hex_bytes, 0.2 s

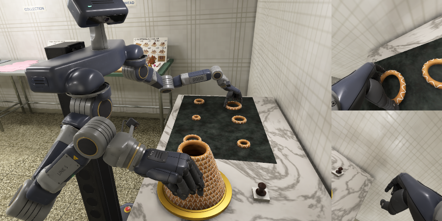R 34 374 361, 42 90 -9, 88 -43 -18, 12, tips 15 28 124, 15 67 126, 7 43 74, -10 40 66, -22 39 59. L 385 576 1247, 1 100 0, -98 1 -21, 65, tips 15 8 124, 15 -100 125, 6 -43 69, -10 -41 61, -21 -40 55. Base. Camera 617, -2 43 90, 100 5 0

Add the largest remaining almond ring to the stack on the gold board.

800800800800800800DF78008008008008008008008008008008008008008008009DC9707FF8067EE90D7C2800800800800800800800800800800800800800800800800800800
